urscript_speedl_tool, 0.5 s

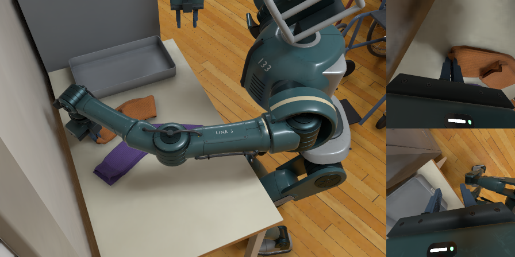R -23 866 1137, -1 100 0, 100 1 7, 45. L -301 969 718, 5 99 14, 63 -14 76, 4. Base. Camera 1784, 0 79 61, 100 0 0

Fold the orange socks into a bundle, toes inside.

speedl(in_tool([0.000, 0.000, 0.000, 0.00, 0.00, 0.00]), a=5) # right
rq_move(151) # right
speedl(in_tool([0.003, 0.039, -0.077, 0.20, 0.01, 0.12]), a=5) # left
rq_move(252) # left
set_base([0.000, 0.000, 0.000])
